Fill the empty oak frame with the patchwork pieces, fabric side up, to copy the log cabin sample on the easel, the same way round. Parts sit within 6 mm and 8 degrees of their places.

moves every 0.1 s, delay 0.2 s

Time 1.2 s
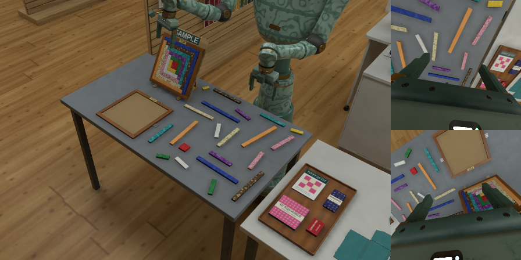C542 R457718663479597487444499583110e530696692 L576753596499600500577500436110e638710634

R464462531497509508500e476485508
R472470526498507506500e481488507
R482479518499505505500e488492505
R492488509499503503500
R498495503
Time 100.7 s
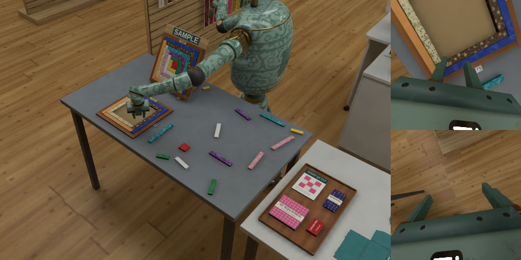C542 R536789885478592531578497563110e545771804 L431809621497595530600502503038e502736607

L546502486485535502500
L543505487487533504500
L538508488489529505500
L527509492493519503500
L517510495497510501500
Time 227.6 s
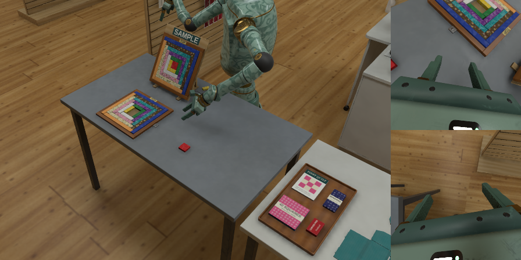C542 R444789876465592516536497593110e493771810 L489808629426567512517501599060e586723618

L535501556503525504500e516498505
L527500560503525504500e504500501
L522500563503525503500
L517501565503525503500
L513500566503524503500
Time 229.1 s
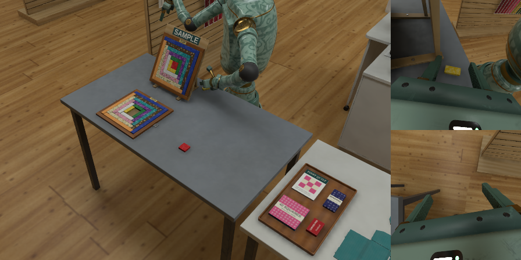C542 R444789876465592516536497593110e494771810 L516812707468552579593500538060e562736616

hold
L500500500
L499500501
hold
L500499500
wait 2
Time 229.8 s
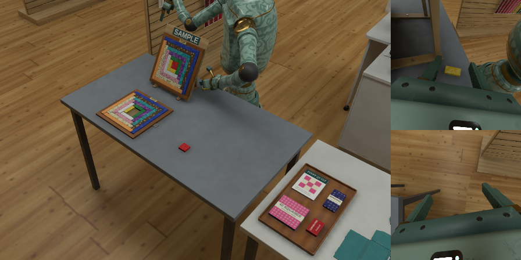C542 R444789876465592516536497593110e494771810 L516812708468552579593500538060e562737617

L501505500
L501511500
L501514499
L501515499
L501513500
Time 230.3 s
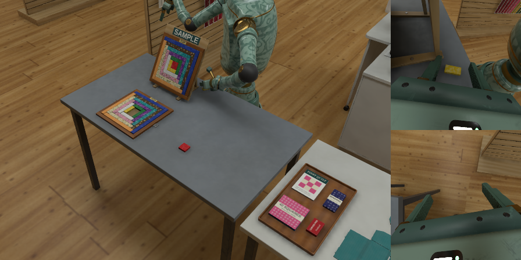C542 R444789876465592516536497593110e494771810 L516814708468552579593500538060e562738617

L500510500
L500507500
hold
hold
L500500499
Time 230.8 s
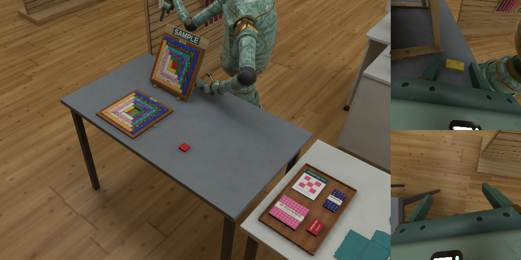C542 R444789876465592516536497593110e494771810 L516821707468552579593500538060e561743618

L500500499499500500473
hold
hold
hold
hold
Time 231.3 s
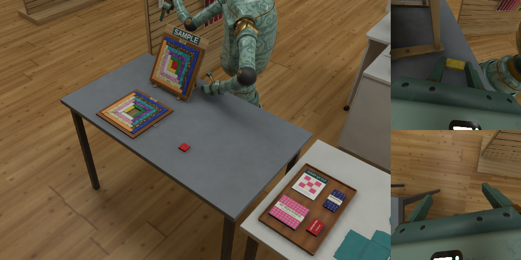C542 R444789876465592516536497593110e494771810 L516821707467553578592500538043e561743618

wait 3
L501492501
L500484499
L497480492
L494481484
L493482479501500500500
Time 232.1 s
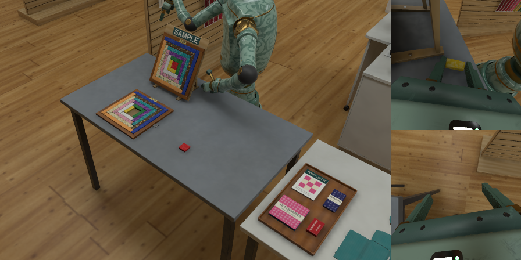C542 R444789876465592516536497593110e494771810 L515815706467553578592501538043e562738617

L494486465501497500500
L494491447500492500500
Re500500500 L499495437501485499500e550487505
L505498435501478499500
L509499435501474500500
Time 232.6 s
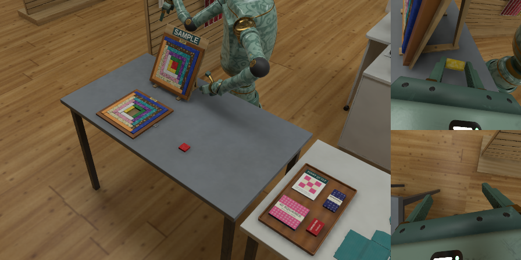C542 R444789876465592516536497593110e494771810 L512809686461553576589500546043e574730616

L512499435500473499500
L509499435501473499500
L504500435501473499500
L486500443501473499500
L466500455501473500500
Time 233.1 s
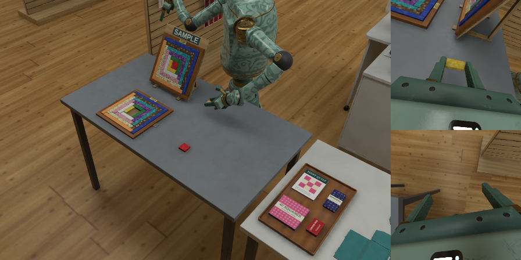C542 R444789876465592516536497593110e494771810 L517809647429553547553496585043e604726626

L449500471500474500500
L441500484500474499500
L454499494500480499500
L474498499500488499500
L485500500500493499500e487504495
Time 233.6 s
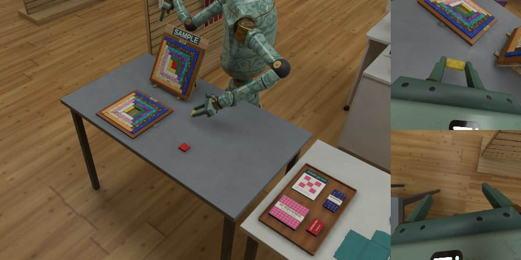C542 R444789876465592516536497593110e494771810 L494809633416552515513493599043e601736624

L486499500499494500500e480495491
L485498500499494500500e474487488
L484498502501494501500e471486488
L485498502501494501500
L486499501501494500500
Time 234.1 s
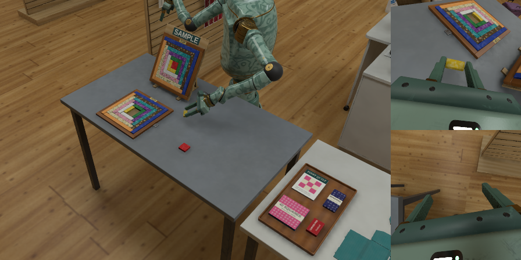C542 R444789876465592516536497593110e494771810 L485809633416553503499494600043e591738621

L485499501501494500500e473494494
L469499502500487500500e445487492
L450499503500479500500e413484496
L439500506501475500500e405492506
L438501511501475500500e416510517
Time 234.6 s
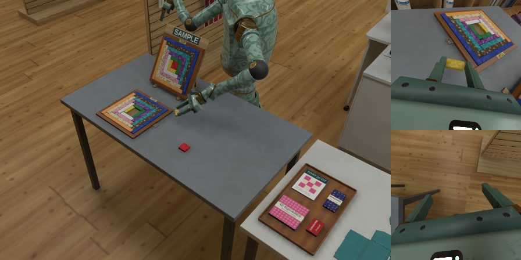C542 R445789876465592516536497593110e494771810 L469808633416552485477492597043e562731616

L441500512501475500500e428519525
L442500511502474500500e431519533
L442500512501475500500e433516542
L441500513501477500500e437514550
L443501513501484500500
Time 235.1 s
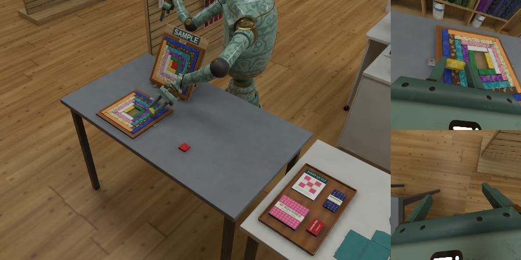C542 R444789875465592516536497593110e494771810 L439809638429553453439489579043e528737626

L448504512501493500500
L461506509
L477508505
L490505502
L497502500
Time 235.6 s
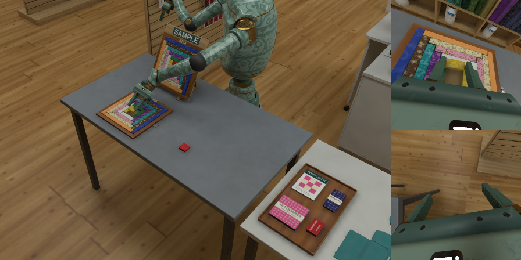C542 R444789876465592516536497593110e494771810 L412812644440553440425488565043e503744651

hold
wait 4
L501499499
hold
hold
hold
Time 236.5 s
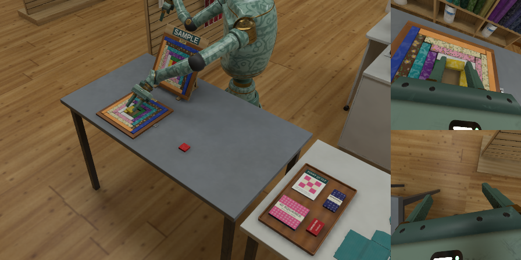C542 R444789876465592516536497593110e494771810 L411813644440553441425488566043e502746654

L501505500
L501511500
L501510500500500501500
L501506500
hold
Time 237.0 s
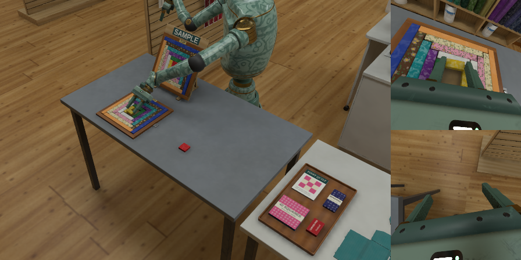C542 R444789876465592516536497593110e494771810 L411816644440553441425488566043e502747655

L501500500499500499500
L500501500497500496500
L500503500495500494500
L499503500495500494500
L498502499496500496500
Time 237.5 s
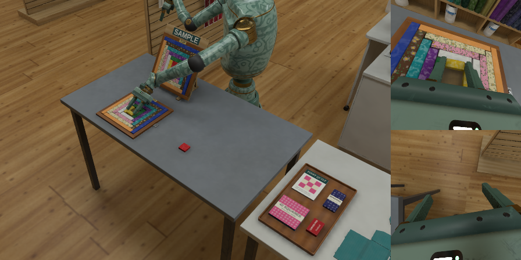C542 R444789876465592516536497593110e494771810 L411818644441554439425493566043e501749657

L499501499
L501500501499500500510
L501500501500500500509
hold
hold
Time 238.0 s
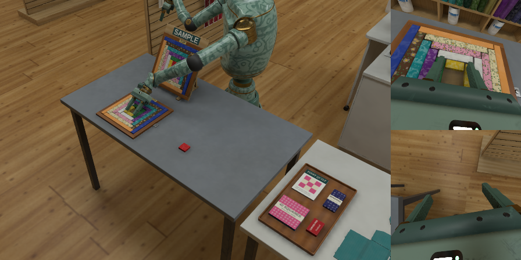C542 R444789876465592516536497593110e494771810 L410819644444553437425500566052e500750661

hold
L501499500
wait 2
L501491499
L504483496
L517479485502500498500e511478469
L532480473504500496509e522473455
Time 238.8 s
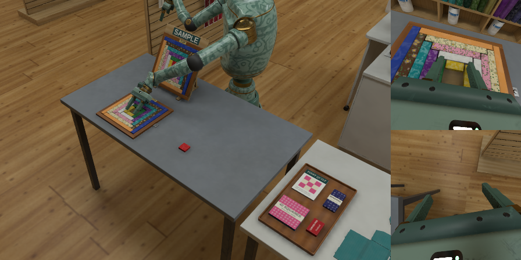C542 R444789876465592516536497593110e494771810 L411816644444553437425499566052e500749660

L542486463505499495500e533476450
L548493458507499494500e540481452
L550498457508499494500e545484456
L550499457507499494500e546486463
L551500456507500493500
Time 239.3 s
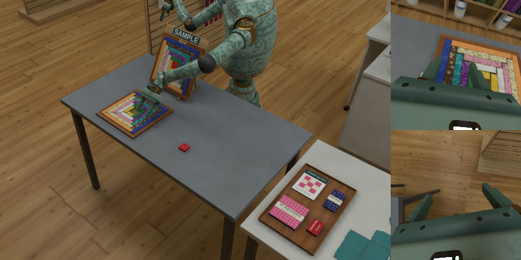C542 R444789876465592516536497593110e494771810 L433809624449565443425499566061e519736633

L550500456508500493500
L550500457508499493500
L550500457508499493500
L550500458508500494500
L550500458507500494500
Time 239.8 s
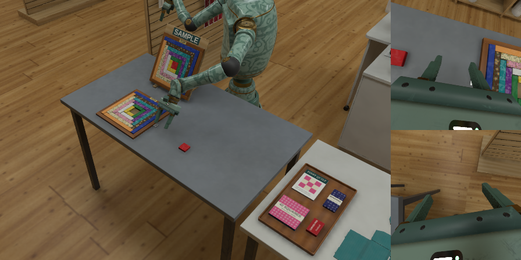C542 R444789876465592516536497593110e494771810 L460809601459578453424499565061e546731619

L547503460507499494500
L541506465506499494500
L529509475504500496500
L516509486
L507505494
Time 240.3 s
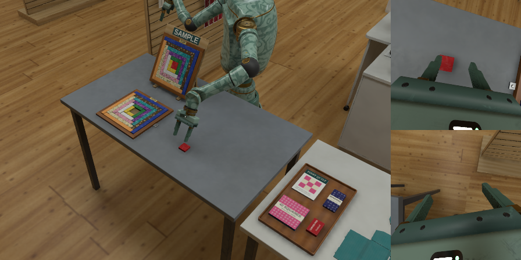C542 R444789876465592516536497593110e494771810 L483811581467586462424499565061e563730616

L503501498
hold
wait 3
L500500501
L500500502
hold
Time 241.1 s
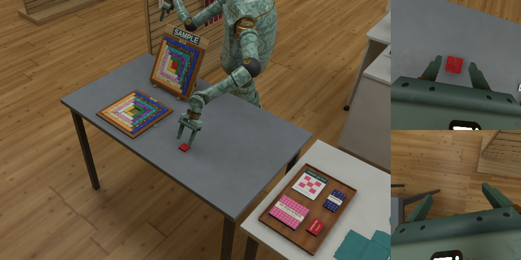C542 R444789876465592516536497593110e494771810 L485813579467586462424499565061e564730616

L500499500
hold
hold
L500505500
L500510500
L501514500
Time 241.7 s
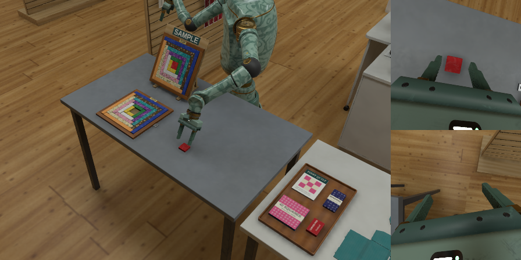C542 R444789876465592516536497593110e494771810 L484813580467586462424499565061e563730616

L500515500
L501513500
L501509501
L501505500
L500503500
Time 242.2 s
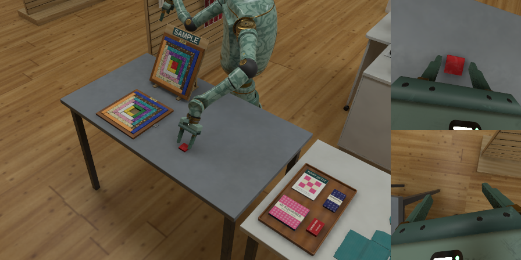C542 R444789876465592516536497593110e494771810 L484821580467587462424499565061e560732616

hold
hold
L500499500500500500473
hold
hold
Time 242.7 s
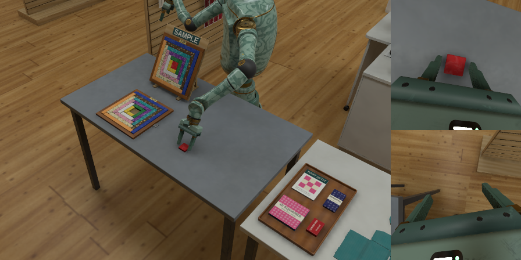C542 R444789876465592516536497593110e494771810 L484822580467586462424499565061e559732616

hold
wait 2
L501492501
L499485502
L494478507
L486474515
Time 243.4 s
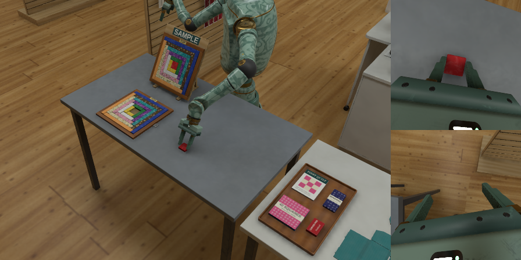C542 R444789876465592516536497593110e494771810 L484820580467586462424499565042e561731616

L473478526502500500500
L463485536503500500500
L458492542503500500500e464497505
L457497543503500500500e458495508
L456499543503501500500
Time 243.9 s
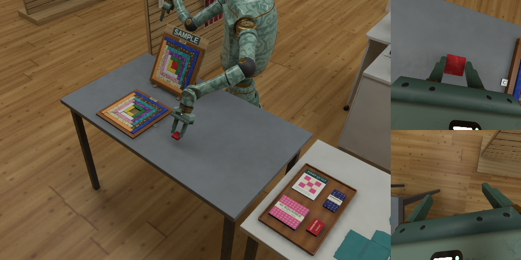C542 R444789876465592516536497593110e494771810 L473810591467587464424498565042e557730616

L457499543503501500500
L457499544504500501500
L458499543504500501500
L457499543503501501500
L457499543503501500500
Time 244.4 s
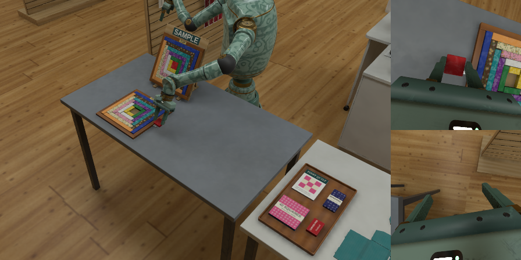C542 R444789876465592516536497593110e494771810 L447809617467590470424493565042e528730625

L457500543503500500500
L458500543503500501500e462504535
L462502540503501501500e466506536
L467505534503501501500e472510535
L477508523
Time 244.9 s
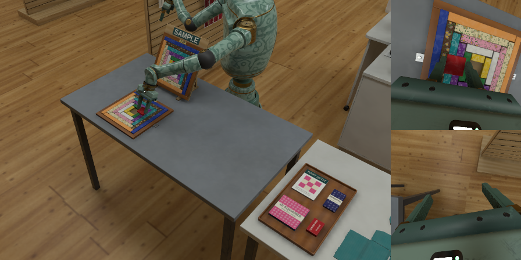C542 R444789876465592516536497593110e494771810 L426809638467591476424490565042e510732640

L488508512
L496505504
hold
hold
L500499499
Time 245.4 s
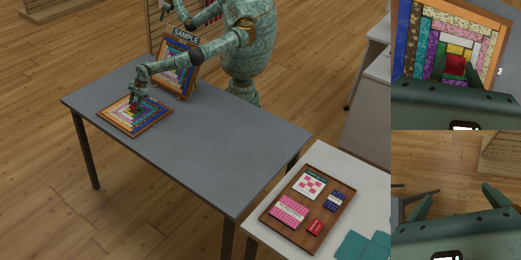C542 R444789876465592516536497593110e494771810 L415813650466591478425487565042e501737652

hold
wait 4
L501499499
hold
hold
hold
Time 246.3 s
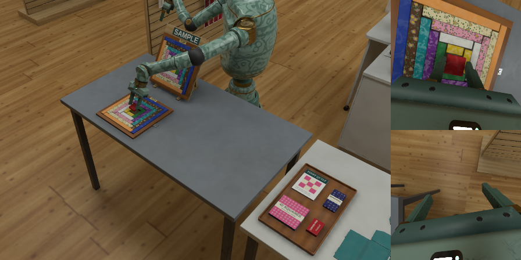C542 R444789876465592516536497593110e494771810 L415813649466591478425487565042e501737652

L501506500
L501511500
L500510500
L500505500
L501502499
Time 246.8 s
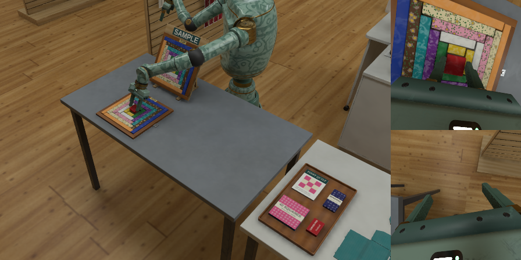C542 R444789876465592516536497593110e494771810 L415816649466591478425487565042e501738653

L501500498499500500500
L501502499493500499500
L500505501487500499500
L500504501488500500500
L500503501492500500500
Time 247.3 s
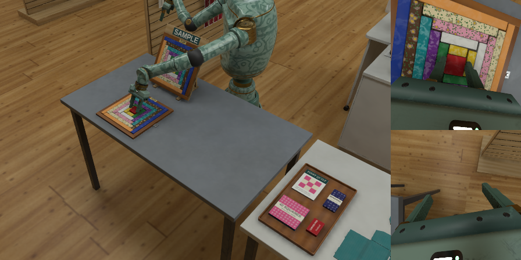C542 R444789875465592516536497593110e494771810 L415818648467590472425493566042e500740655

L500501501496500500500
L501500501498500500510
L501499501500500500509
hold
hold
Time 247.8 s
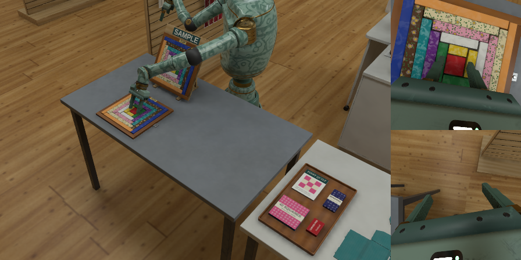C542 R444789876465592516536497593110e494771810 L415819649467586462425500566053e498741659

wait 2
L500492500
L502482499
L509468495
L518458490e517466468
L531457482500500500500e526464460
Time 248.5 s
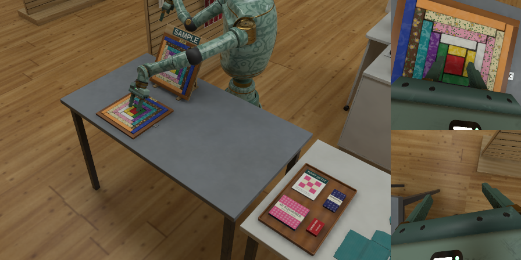C542 R444790876465592516536497593110e494771810 L416814649467587463425500566051e500735654

L542462476e536469456
L548469473
L551475471
L553482470
L554486470
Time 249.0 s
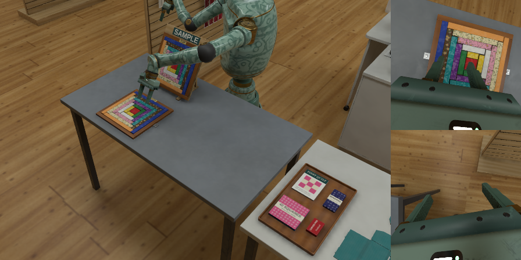C542 R444789876465592516536497593110e494771810 L436794637466586463425499566051e521721631

L552491471500500500500
L547494473
L534497481
L521499488
L510500494
